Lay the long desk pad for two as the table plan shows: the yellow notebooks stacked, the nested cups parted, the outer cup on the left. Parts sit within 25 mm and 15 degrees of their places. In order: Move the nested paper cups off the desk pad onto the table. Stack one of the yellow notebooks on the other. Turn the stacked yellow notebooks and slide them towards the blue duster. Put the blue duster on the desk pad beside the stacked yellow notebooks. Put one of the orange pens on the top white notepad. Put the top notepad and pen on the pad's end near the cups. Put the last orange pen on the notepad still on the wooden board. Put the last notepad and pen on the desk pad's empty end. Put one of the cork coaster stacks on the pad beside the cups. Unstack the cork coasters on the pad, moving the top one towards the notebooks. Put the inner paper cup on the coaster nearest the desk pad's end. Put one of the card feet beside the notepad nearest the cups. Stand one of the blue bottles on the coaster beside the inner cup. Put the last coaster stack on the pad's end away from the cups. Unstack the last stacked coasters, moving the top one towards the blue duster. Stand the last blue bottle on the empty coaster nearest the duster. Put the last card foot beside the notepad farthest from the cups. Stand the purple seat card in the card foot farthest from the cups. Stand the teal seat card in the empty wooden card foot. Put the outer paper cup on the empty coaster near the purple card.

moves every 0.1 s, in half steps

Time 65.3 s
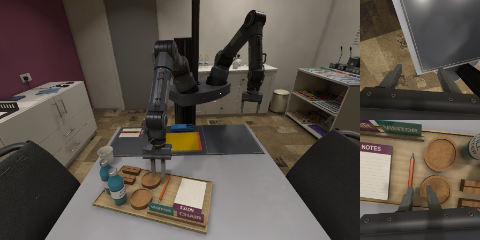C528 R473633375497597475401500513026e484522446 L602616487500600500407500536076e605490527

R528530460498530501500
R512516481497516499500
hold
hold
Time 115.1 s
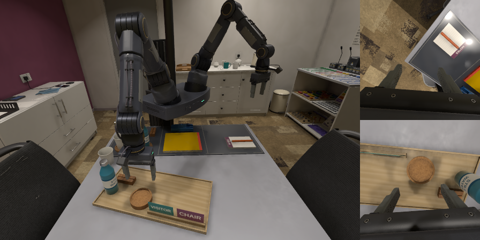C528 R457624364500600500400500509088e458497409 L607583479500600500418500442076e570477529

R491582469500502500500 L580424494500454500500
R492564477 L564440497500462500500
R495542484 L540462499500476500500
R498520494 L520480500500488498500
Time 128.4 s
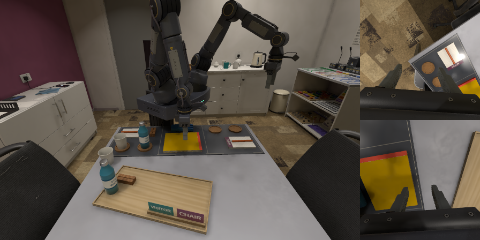C528 R498614423501600500491500400048e484480430 L620572478500600500435500424076e571477529

R403462415500512500500
R401464418498512500500
R397464418498512502500
R397464420500514502500
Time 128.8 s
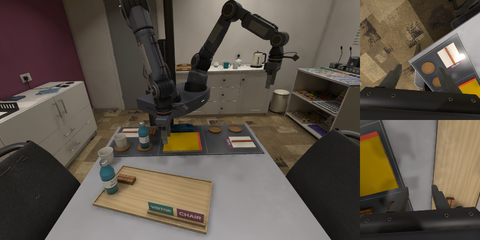C528 R477606404501600500482500402048e458477431 L620572478500600500435500424076e571477528

R398464424500514500500
R398466424500514500500
R396468426500514502500
R392470426498516502500
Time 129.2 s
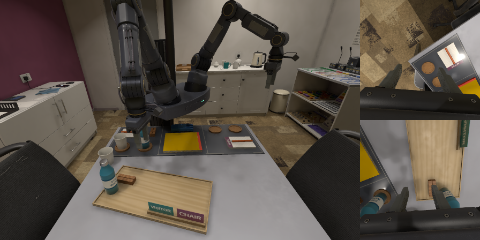C528 R454599388501600500471501404048e450477434 L620572478500600500435500424076e571477528

R390478430498518502500
R388484433500522502500
R393502446500528500500
R404516459498532500500
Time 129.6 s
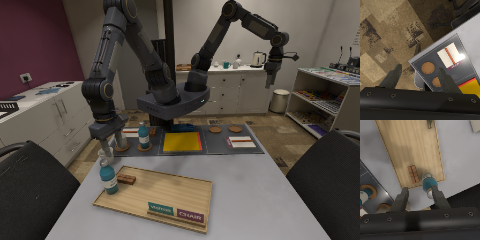C528 R431598374501600500454501411048e445482428 L620572478500600500435500424076e571477528

R426526476498530502500
R453526492500522502500
R476516500500512502500
hold
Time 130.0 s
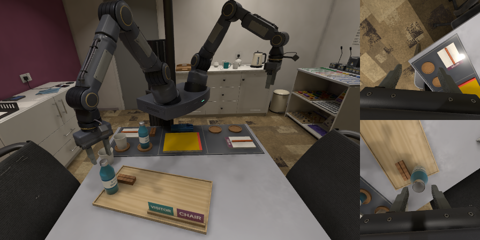C528 R422602372500600500442500418048e442487423 L620572478500600500435500424076e571477528

hold
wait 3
R500498504
R502498504
R502498504
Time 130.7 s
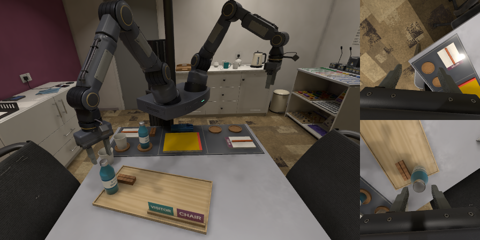C528 R422602372500600500442500418048e442487423 L620572478500600500435500424076e571477528

hold
hold
R498516504
R498534504
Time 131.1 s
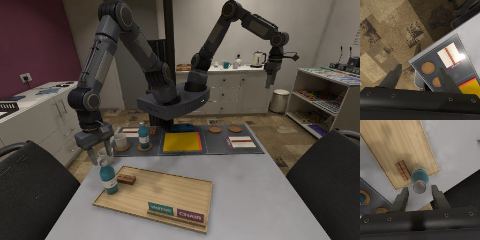C528 R422605372500600500442500418048e442488422 L620572478500600500435500424076e571477528

R500538504
R500528502
R500514504
hold
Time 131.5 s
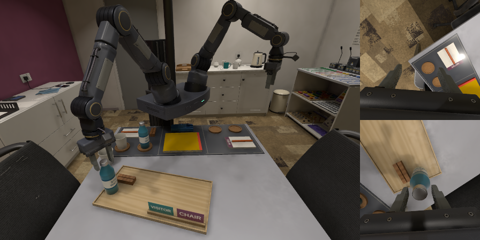C528 R422610372500600500442500418048e441491419 L620572478500600500435500424076e571477528

R500498502
hold
R500498502500502500462
hold
hold
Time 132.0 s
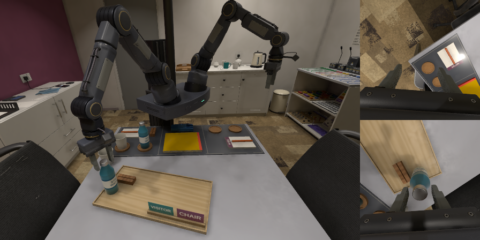C528 R423610372500600500442500419048e441491419 L620572478500600500435500424076e571477528

hold
hold
hold
R500496502
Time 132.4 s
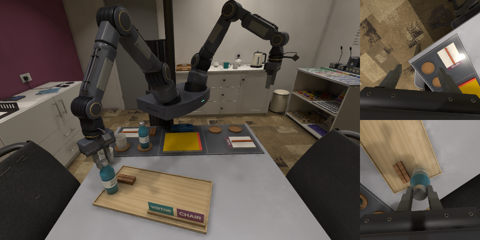C528 R423610372500600500442500419029e441491419 L620572478500600500435500424076e571477528

R500486502
R500472502
R504456506498498500500
R513446509
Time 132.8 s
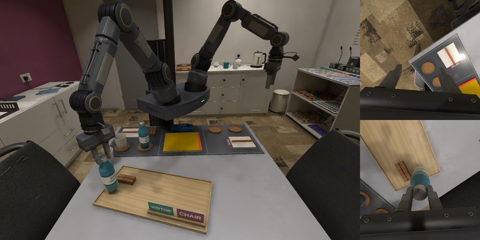C528 R423604373500600500442500418029e442488422 L620571478500600500435500424076e571477528

R529450516500498500500
R550458524500496500500
R575470536500492500500
R596480547500490500500
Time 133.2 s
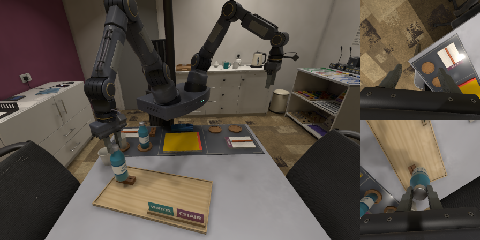C528 R436597378499600500446499416029e446481429 L620572478500600500435500424076e571477528

R603490554500490498500
R607496558500488498500
R605502562500488498500
R605506564502488500500
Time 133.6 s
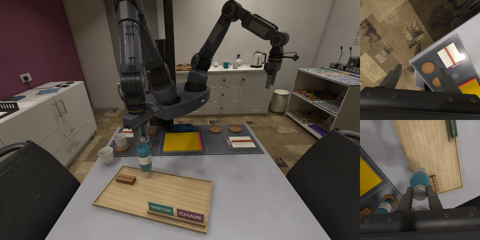C528 R459597391500600499453499412029e451475436 L620572478500600500435500424076e571477528

R602506566502488500500
R602504568500486498500
R600504572500486498500
R596502575500486500500
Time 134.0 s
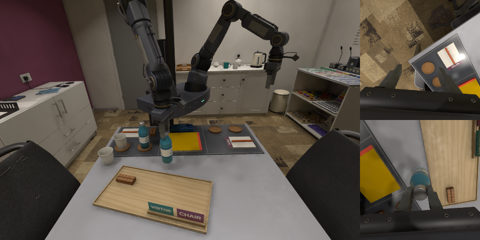C528 R481599405500600499462499407029e455474438 L620572478500600500435500424076e571477528

R595500579502486500500
R591500581502486498500
R589498585500486498500
R585496586500486500500
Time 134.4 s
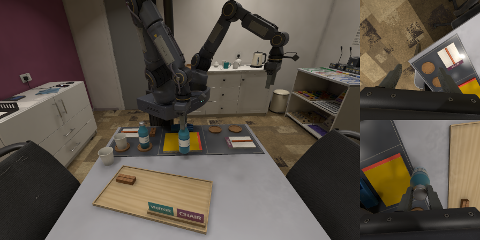C528 R501599423500600499473499404029e462473438 L620572478500600500435500424076e571477528

R583496588500486500500
R581496588502484500500
R581496590502484498500
R580494592500484498500
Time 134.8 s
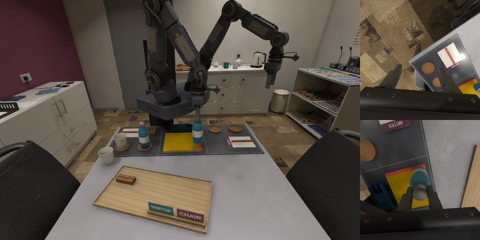C528 R519599442500600500485500401029e476474437 L620572478500600500435500424076e571477528

R576494594500484500500
R576496596502482500500
R576498596502482498500e580516520
R572498599500482500500e580518526
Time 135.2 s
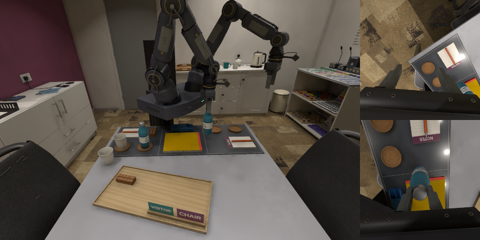C528 R536599462500600499498499400029e493475442 L620572478500600500435500424076e571477529

R570504601500480500500
R564510597502480498500
R553516588502482498500
R540522573500484500500
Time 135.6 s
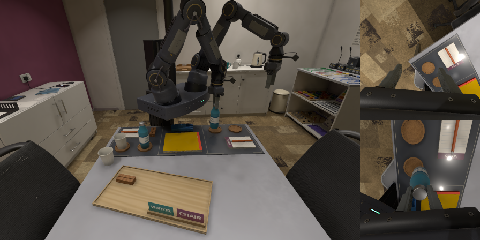C528 R549602482500600500512500401029e510480451 L620572478500600500435500424076e571477529

R524528546500488500500
R512530523
R503528508500498498500
R498522502500498500500
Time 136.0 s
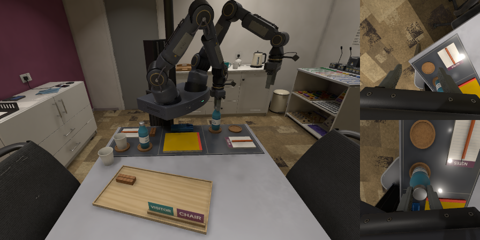C528 R551609487500600499517499401029e519485457 L620572478500600500435500424076e571477529

R498510500
R498502498
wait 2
R498500500500500500519
hold
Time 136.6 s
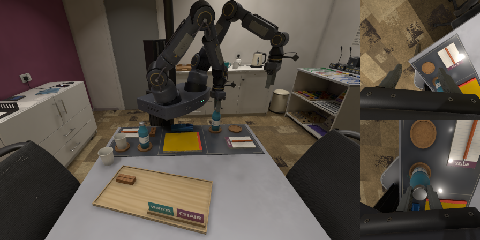C528 R551610487500600500517500401029e521486456 L620572478500600500435500424076e571477529

hold
hold
hold
hold
